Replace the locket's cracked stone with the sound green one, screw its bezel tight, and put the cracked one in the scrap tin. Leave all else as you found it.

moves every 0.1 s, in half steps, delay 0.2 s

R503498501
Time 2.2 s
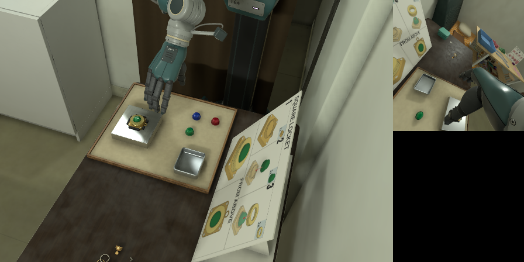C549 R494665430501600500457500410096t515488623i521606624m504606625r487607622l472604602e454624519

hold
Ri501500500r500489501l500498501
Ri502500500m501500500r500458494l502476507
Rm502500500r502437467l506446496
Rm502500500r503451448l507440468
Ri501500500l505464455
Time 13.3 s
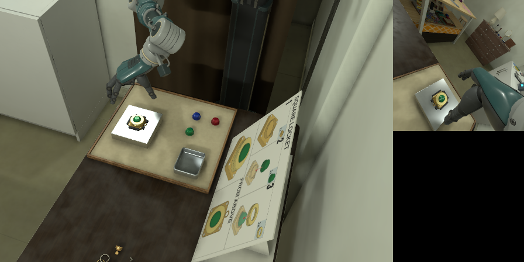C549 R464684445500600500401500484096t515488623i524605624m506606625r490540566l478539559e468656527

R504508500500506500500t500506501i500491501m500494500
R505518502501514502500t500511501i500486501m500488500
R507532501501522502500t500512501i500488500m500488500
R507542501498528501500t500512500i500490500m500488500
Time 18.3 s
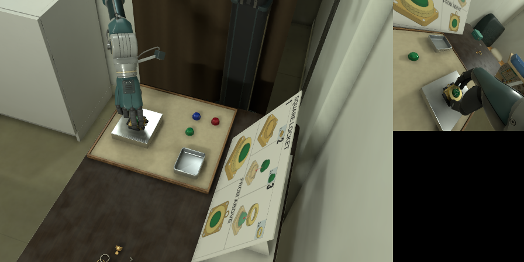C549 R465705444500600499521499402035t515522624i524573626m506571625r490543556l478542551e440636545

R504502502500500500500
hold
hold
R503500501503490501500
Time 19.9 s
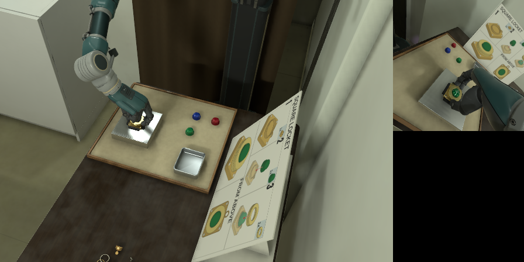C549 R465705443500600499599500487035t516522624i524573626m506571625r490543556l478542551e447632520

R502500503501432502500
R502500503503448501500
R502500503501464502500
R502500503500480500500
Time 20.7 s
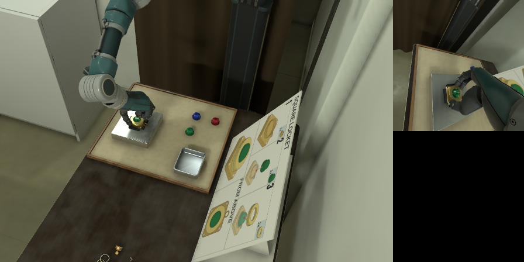C549 R466706443501600500581499559035t515522624i524572626m506571625r490543556l478542551e463628498

R500500504500498500500t500499500i500501500m500501500
R499500503500502500500
R503498501501514502500t501499500i500502500m500502500
R503498501498528501500t501498500i500503500m500502500e478498517
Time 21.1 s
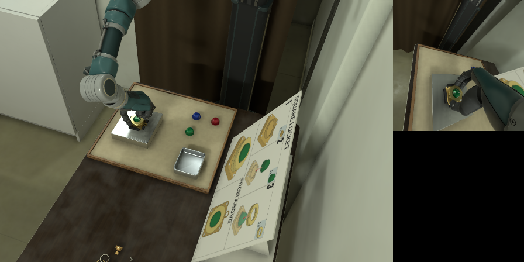C549 R466706443501600500579500561037t514521624i524573625m506572625r490543556l478542551e463628498

R503498501498548501500t501495500i500505500m500504500r500500501
R503496501498568501500t500495500i500505500m500505500r500497503l500499501
R504496502498588501500i500503500m501505500r500498506l501498505
R503496501498600501500m501502500r500499504l500498504
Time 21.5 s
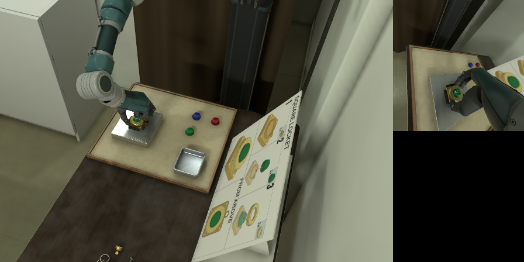C549 R465706443500600500590500543043t515518624i524576625m506576625r490543556l478542551e458628503

R502496499497606499500r500501505l501499506e445516602
R502494499497606499500
R503494501497600499500r500501503l501499503
R504496500496592500500r500500502
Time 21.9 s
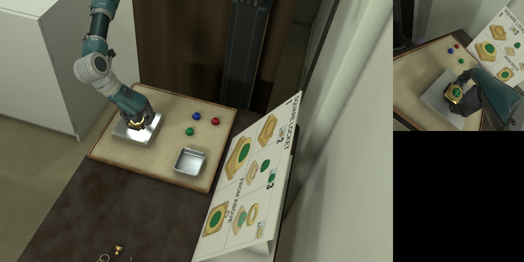C549 R465705443499600501597501475050t515515624i524579625m507580625r490541562l478540556e445632523

R504498500496584500500l500500501
R504498500497576499500r500499501
R504496500498572501500
R505498502498572501500
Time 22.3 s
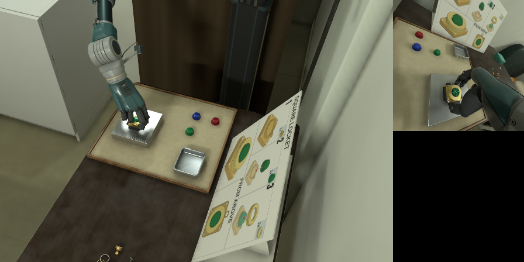C549 R465705443500600501559501419050t515515624i524579625m507579625r490541565l479539559e439632539

R504498500498574501500
R504498500498576501500
R504498500498586501500
R504500500498598501500
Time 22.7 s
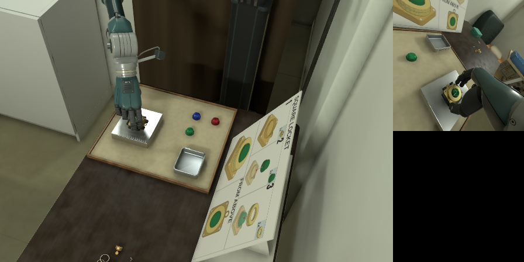C549 R465705444500600501509501400050t515515624i524579625m507579625r490540566l479539560e440636545

R503500501499604503500
R503500501499608503500
R504502502501608502500
R506502503501608502500
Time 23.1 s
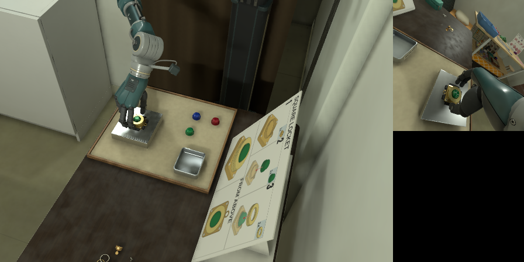C549 R465705443501600500444500417050t515515624i524579625m507579625r490540566l479539560e452650544

R506502503501598502500e577522429
R506502503503584501500
R505502504503566501500
R505502504503548501500
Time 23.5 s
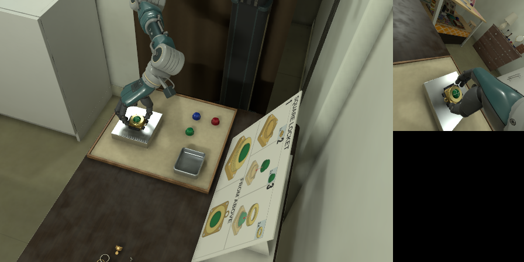C549 R465705443501600499404501472050t515514624i524579625m507579625r490540566l479539560e470658531

R504500502501532502500
R503500501501518502500
R503500501501508502500
R503500501
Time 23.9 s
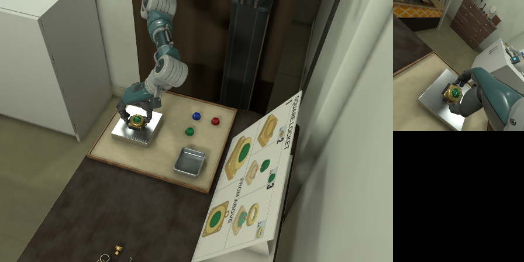C549 R465706444500600499402500519050t515514624i524579625m507579625r490540566l479539560e479659523

hold
hold
R503500501500498500500t500504500i500496500m500497500
R503500501500496500500t500505500i500495500m500495500
Rt500505500i500495500
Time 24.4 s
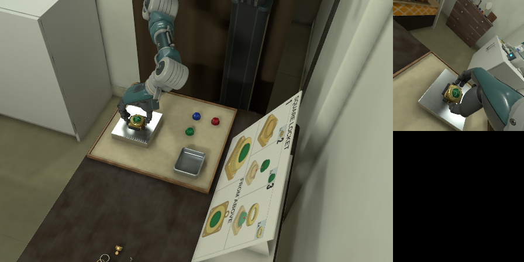C549 R465706444500600500402500522050t515514624i524579625m507579625r490540566l479539560e480659522

Rt500504500i500495500m500496500
Rt500504500i500495500m500496500
Rt500504500i500499500m500496500
Rt500503500i499498500m500499500
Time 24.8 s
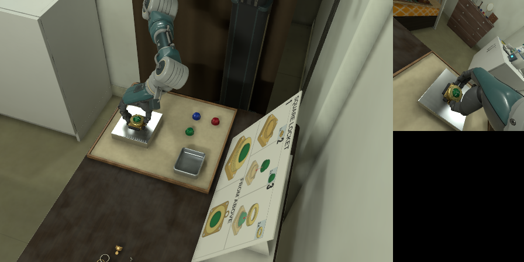C549 R465706444500600500402500520039t515520624i524574625m507574625r490540566l479539560e479659522

R501500502500498500500t501508498i499495499m500498499r500500498l500500498
R501500502500488500500t501514497i499492498m499495498r500500497
R501498502500474500500r500500497l501500497
R501498502500456500500t501514497i499491498m500494499r500500497
R501498502502438499500r500500497l501501498e448494546
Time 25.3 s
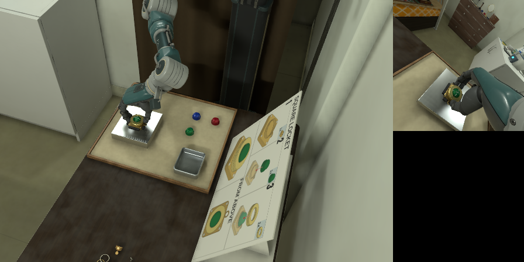C549 R465706444500600500402500519036t515521624i524573626m507572625r490540565l479539558e479659523

R500498500502422499500r500500497l500500498
R500498500500410500500t500514497r500500497l500500498
R500498500499402498500e422468565
R500498500501402497500r500501497l500501498
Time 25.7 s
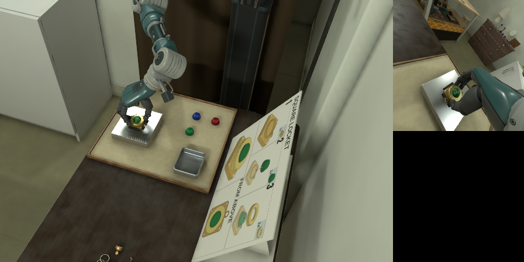C549 R465706444500600501402500482035t516521624i524572625m506571625r490540561l479540555e469658532

R502498499501402497500
R502498499499402498500e427442534
R503498501499404498500r499501499l500501499
R503498501499406498500
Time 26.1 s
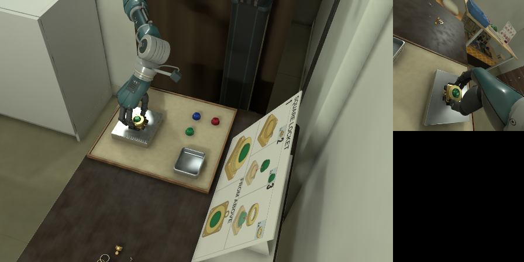C549 R465706444500600501445501417035t516521624i524572625m506571625r491541557l479540553e453650544

R503498501501416497500
R501498502501426497500t500514497r500502499l500501499
R501500502501430497500
R500500500500430500500
